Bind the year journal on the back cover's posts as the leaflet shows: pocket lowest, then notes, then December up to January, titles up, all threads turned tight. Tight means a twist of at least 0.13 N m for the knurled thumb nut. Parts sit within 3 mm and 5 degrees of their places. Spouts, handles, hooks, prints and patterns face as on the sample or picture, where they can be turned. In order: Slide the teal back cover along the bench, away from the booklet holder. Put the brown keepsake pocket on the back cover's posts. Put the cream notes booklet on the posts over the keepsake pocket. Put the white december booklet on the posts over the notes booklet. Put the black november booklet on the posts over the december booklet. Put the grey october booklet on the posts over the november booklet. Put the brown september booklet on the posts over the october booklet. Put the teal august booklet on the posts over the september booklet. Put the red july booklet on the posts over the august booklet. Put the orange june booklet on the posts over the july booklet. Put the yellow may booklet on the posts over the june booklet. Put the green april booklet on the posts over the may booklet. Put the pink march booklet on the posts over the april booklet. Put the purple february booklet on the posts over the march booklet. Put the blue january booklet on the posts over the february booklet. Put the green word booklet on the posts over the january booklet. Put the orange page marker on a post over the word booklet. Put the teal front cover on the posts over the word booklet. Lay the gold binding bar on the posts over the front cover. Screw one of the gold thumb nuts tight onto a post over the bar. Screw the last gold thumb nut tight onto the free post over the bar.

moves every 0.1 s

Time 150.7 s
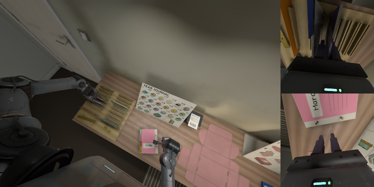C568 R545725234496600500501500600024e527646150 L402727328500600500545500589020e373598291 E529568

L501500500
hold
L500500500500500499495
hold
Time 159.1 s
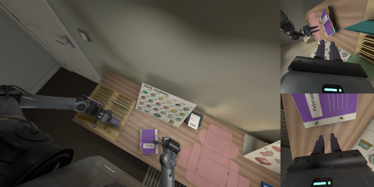C568 R545725234496600500501500600024e527646150 L460697271574555462470578554020e366598282 E529568

L449496536510522514500
L449496537511522513500
L449496537512522513500
L450495538513522512500
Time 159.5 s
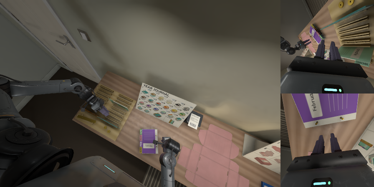C568 R545725234496600500501500600024e527646150 L438695288547575453478561576020e365588287 E529568

L450495538514522511500
L449496539514523510500
L451497539516523508500
L453499539518523506500
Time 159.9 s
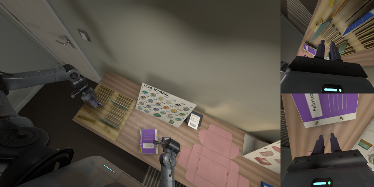C568 R545725234496600500501500600024e527646150 L415693305521590462500539592020e365583288 E529568

L457506537522524504500
L465514533525525503500
L473523525524524504500
L481530519521522506500
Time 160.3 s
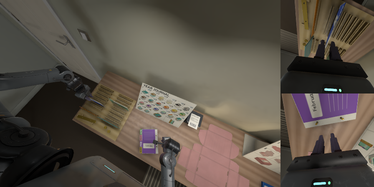C568 R545725234496600500501500600024e527646150 L401700318506599490534507594020e362577285 E529568

L489535511514515506500
L495537506508509504500
L499537502
L500536500501501501500
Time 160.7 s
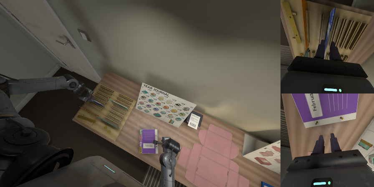C568 R545725234496600500501500600024e527646150 L398716320500600500545500589020e365586287 E529568

L500532500
L500527499e510518505
L500519500
L501511501
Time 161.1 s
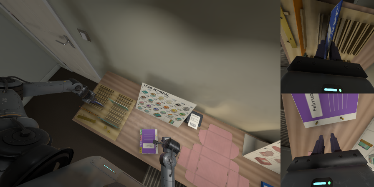C568 R545724234496600500501500600024e527646150 L398726321500600500545500589020e369594288 E529568

L500505500
L500502499
hold
hold
L500500500500500500493
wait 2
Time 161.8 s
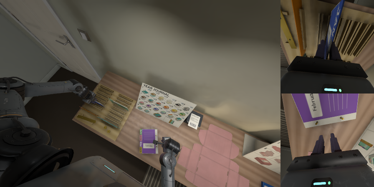C568 R545725234496600500501500600024e527646150 L398727320500600500545500589020e370595288 E529568

hold
hold
L500500500500500500495
hold
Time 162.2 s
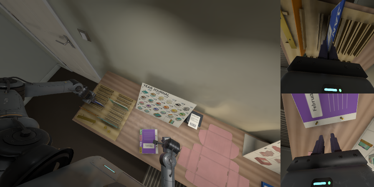C568 R545725234496600500501500600024e527646150 L398727320500600500545500589008e370595288 E529568

L500500500500500500497
hold
hold
L500496500
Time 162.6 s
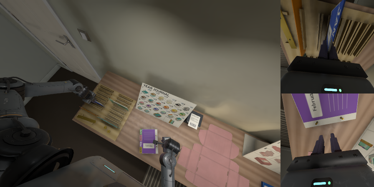C568 R545725234496600500501500600024e527646150 L398727320500600500545500589008e370595288 E529568

L500489500
L500478500
L500465501
L500453501
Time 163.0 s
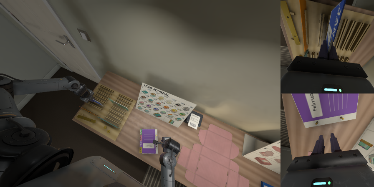C568 R545725234496600500501500600024e527646150 L399714320500600500545500589008e366588287 E529568

L500444501
L503443499499498499500
L508445496497496497500
L519452491493492494500
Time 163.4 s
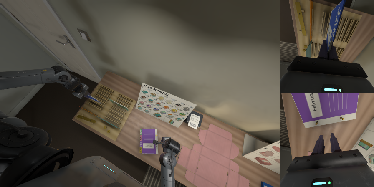C568 R545725234496600500501500600024e527646150 L401690319503600498541501591008e360571283 E529568

L531460486489487491500
L543469481486483488500
L552478477483480486500
L557488475482480487500
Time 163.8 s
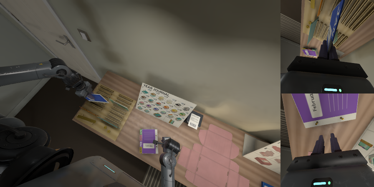C568 R545725234496600500501500600024e527646150 L421677310524595480517516597008e360568282 E529568

L559496475483481488500
L559503475485483490500
L558509475487486491500
L559512475488487491500
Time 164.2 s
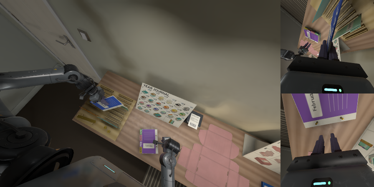C568 R545725234496600500501500600024e527646150 L447679299543584468497536593008e363577287 E529568

L558512476487487492500
L557511477487487492500e517531511
L557511477488488492500
L557511476488488491500
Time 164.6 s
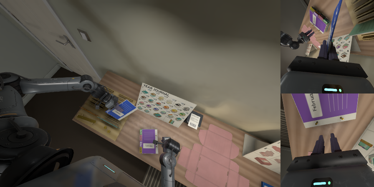C568 R545725234496600500501500600024e527646150 L472685288559571463486555582008e371592291 E529568

L556512475487488491500
L550514474486486492500
L543517470485484493500
L533521464484482493500
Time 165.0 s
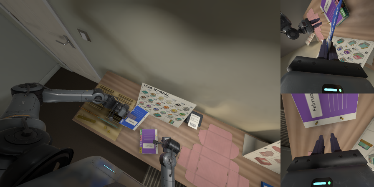C568 R545725234496600500501500600024e527647150 L494691276576555464477574563008e379609289 E529568

L525526459483479493500
L518529455482477493500
L514530454481477492500
L512531454481478491500
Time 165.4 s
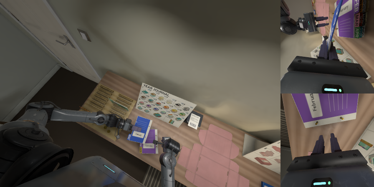C568 R545725234496600500501500600024e527646150 L502704256591536479471591530008e381625273 E529568

L512531455482479490500
L513530461485482490500
L515528469488486490500
L517524480492491490500
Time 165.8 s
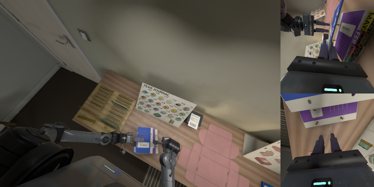C568 R545725234496600500501500600024e527646150 L509717240598518496482598503008e390640250 E529568

L517520489496496491500
L514515496498499493500
L509509499500500496500
L505505500500500498500
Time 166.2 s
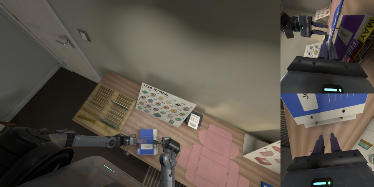C568 R545725234496600500501500600024e527646150 L514722238600508498492600500008e402647243 E529568

hold
hold
hold
L505501500
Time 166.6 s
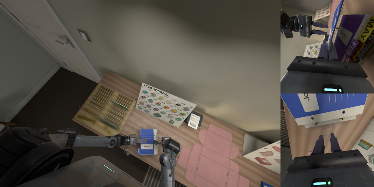C568 R545725234496600500501500600024e527646150 L514723239600508498492600500008e403647243 E529568

L510502501
L511501501
L508502501
L504504501
